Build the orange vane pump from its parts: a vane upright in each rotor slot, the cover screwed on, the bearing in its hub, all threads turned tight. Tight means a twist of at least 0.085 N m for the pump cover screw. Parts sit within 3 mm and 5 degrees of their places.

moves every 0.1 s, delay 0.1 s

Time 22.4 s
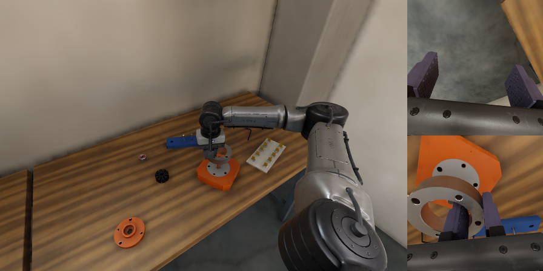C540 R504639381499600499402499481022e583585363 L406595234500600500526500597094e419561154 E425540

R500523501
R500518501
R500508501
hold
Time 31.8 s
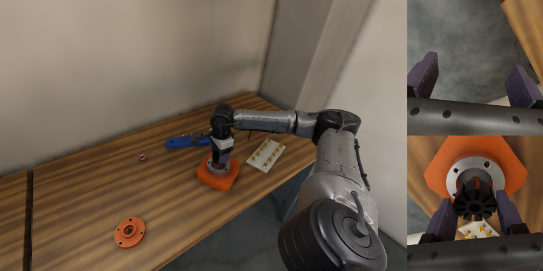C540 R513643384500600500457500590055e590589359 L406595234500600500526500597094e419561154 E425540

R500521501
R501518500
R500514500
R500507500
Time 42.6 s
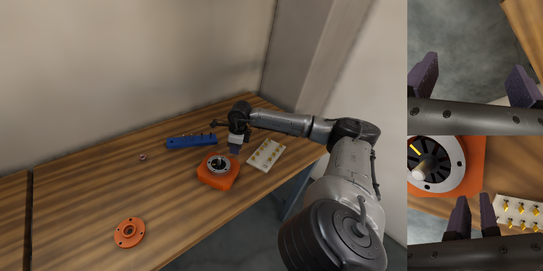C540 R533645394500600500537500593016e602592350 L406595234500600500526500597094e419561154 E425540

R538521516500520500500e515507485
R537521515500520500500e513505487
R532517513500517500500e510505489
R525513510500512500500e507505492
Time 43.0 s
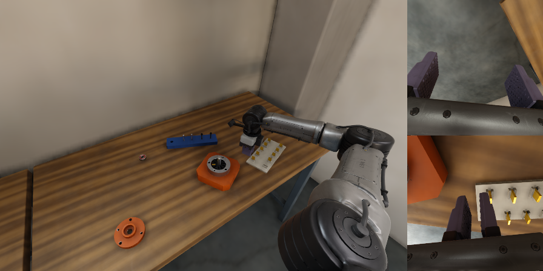C540 R548653400500600499560501580016e607594345 L406595234500600500526500597094e419561154 E425540

R513507506501507500500
hold
hold
hold
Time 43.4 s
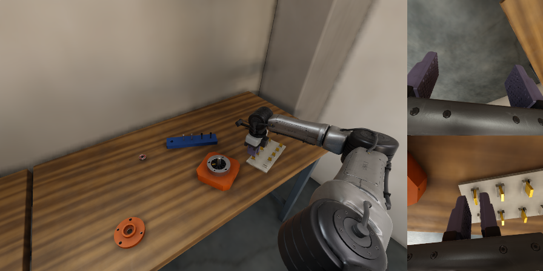C540 R551655402500600500565500576016e608595344 L406595234500600500526500597094e419561154 E425540

R500507500
R500513500500499500500
R500514499
R500510500
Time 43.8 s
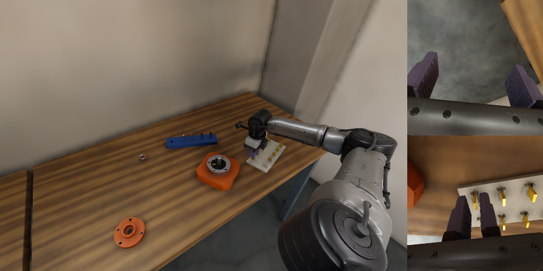C540 R551658401500600500564500576016e607595344 L406595234500600500526500597094e419561154 E425540

R500506500
hold
hold
R500500500500500500484
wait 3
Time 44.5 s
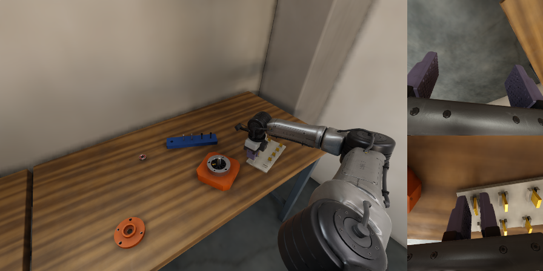C540 R551660401500600500564500576016e607596344 L406595234500600500526500597094e419561154 E425540

hold
hold
hold
hold
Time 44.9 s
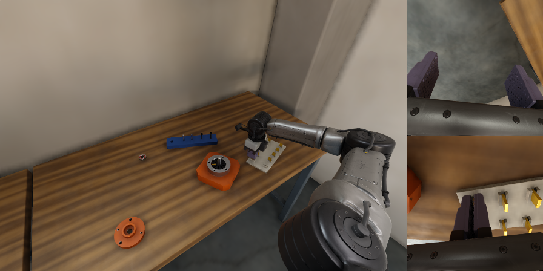C540 R551660401500600500564500576003e607596344 L406595234500600500526500597094e419561154 E425540

R500492500e501500499
R498483499500499500500e502499498
R491477495500492500500e500495501
R482476490500482500500e498492504
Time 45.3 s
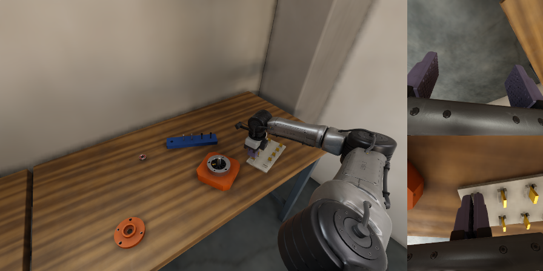C540 R551656401500600500563500577003e607595344 L406595234500600500526500597094e419561154 E425540

R471476485500472499500e494492508
R463477481499465500500e490490512
R459478479499461500500e486490515
R459479479499461500500e484492516
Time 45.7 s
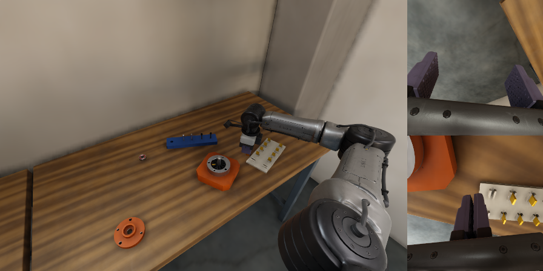C540 R538646395500600500526500596003e604591348 L406595234500600500526500597094e419561154 E425540

R459479479500461500500e483493516
R459480479500461500500e481492517
R459483479500461500500e478491518
R460488480499463500500e476494518
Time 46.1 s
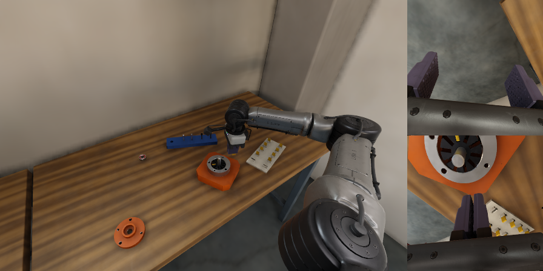C540 R522637386500600501471500596003e596588355 L406595234500600500526500597094e419561154 E425540

R466495482499468500500
R473503486500474500500
R484511491500483500500
R493516496
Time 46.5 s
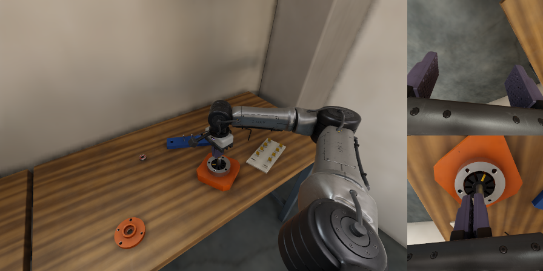C540 R509637379500600500433500574003e587586361 L406596234500600500526500597094e419561154 E425540

R498512499
R500505500500500500500
hold
hold
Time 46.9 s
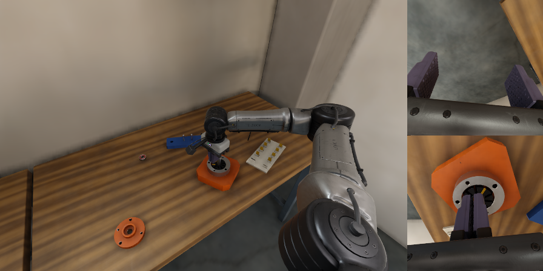C540 R508641379500600500431500572003e587585361 L406596234500600500526500597094e419561154 E425540

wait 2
R500506500
R500512500
R500516500
R500515500e500504500
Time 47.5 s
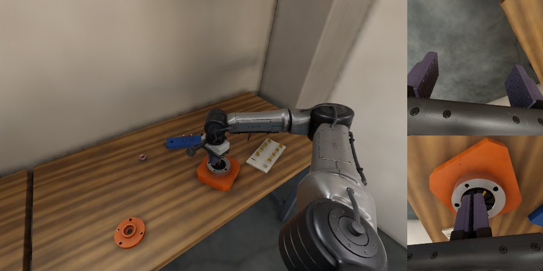C540 R508645379501600500431500572003e586585361 L406596234500600500526500597094e419561154 E425540

R500512500e500504500
R500510500
R501512500
R500513500
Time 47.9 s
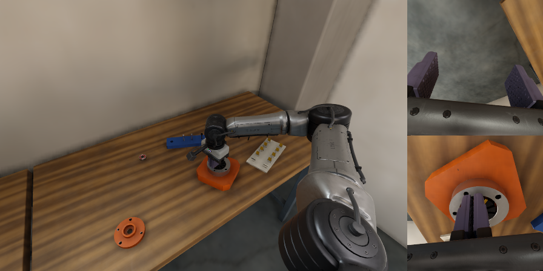C540 R508649379500600500431500572003e585586362 L406595234500600500526500597094e419561154 E425540

R500510500
hold
R500500500
hold
hold
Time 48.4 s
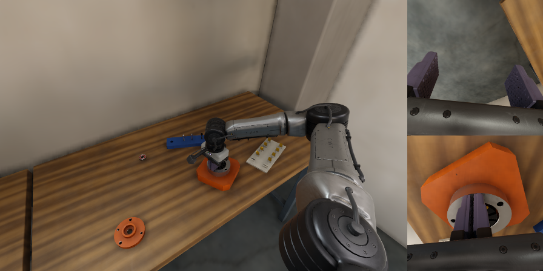C540 R508652379500600500431500572003e585585362 L406595234500600500526500597094e419561154 E425540

hold
R500500500500500500510
hold
hold
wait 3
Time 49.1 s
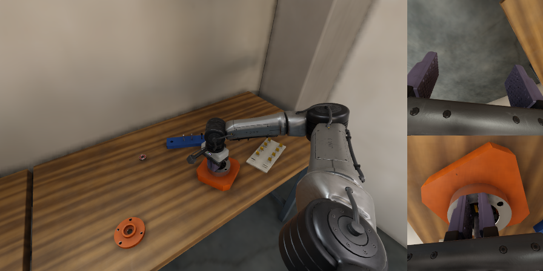C540 R508652379500600500431500572013e585585362 L406595234500600500526500597094e419561154 E425540

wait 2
R500492500
R500482500500500500503
R500474500
R502471501500501500500
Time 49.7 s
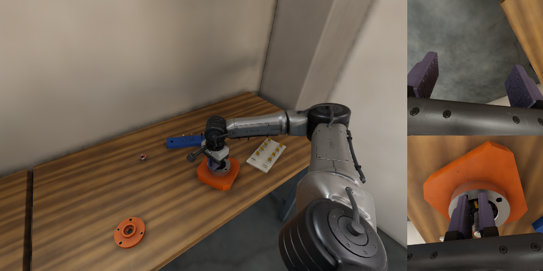C540 R508647379500600500431500572013e586585361 L406595234500600500526500597094e419561154 E425540

R510477503500507500500e511506493
R520485506500514500500e517507489
R531496510500521500500e524507484
R539503513500526500500e528507480
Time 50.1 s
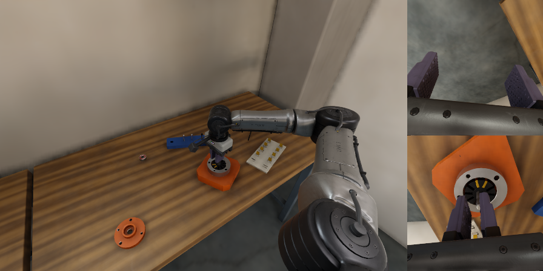C540 R513639380500600500441500581016e593587357 L406595234500600500526500597094e419561154 E425540

R542508515500528500500
R542510514500529500500
R542511514500529500500
R542513514500529500500e522506479
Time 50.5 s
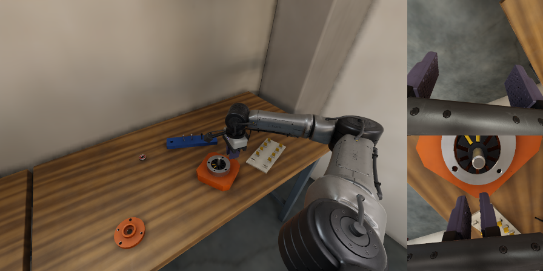C540 R530642386500600500477500597016e604589348 L406596234500600500526500597094e419561154 E425540

R542514514500528500500e520509479
R542514514500528500500e518508480
R542513514500529500500e515506482
R543514515500529499500e513507483
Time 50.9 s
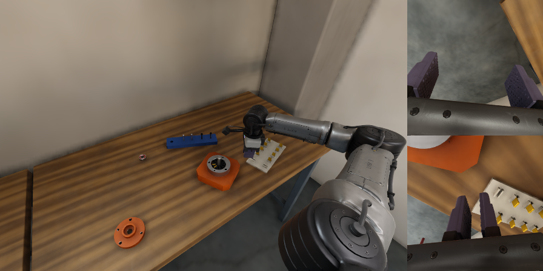C540 R547647392499600500518500598016e611592340 L406595234500600500526500597094e419561154 E425540

R542514515500529499500e511509484
R540513514500527500500
R534510511501523500500
R526508508501517500500
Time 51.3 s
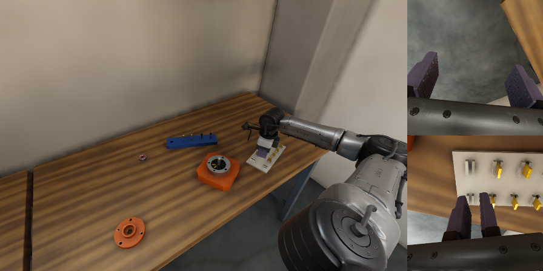C540 R564653398499600499555501584016e615595334 L406596234500600500526500597094e419561154 E425540

R514505504500509499500
R504502502500503500500
hold
hold
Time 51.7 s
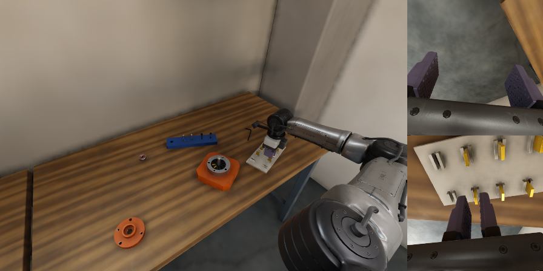C540 R569655399500600500565500576016e616596333 L406596234500600500526500597094e419561154 E425540

R500506500
R500513500500500499500e498506501
R499514500e498508500
R499511500
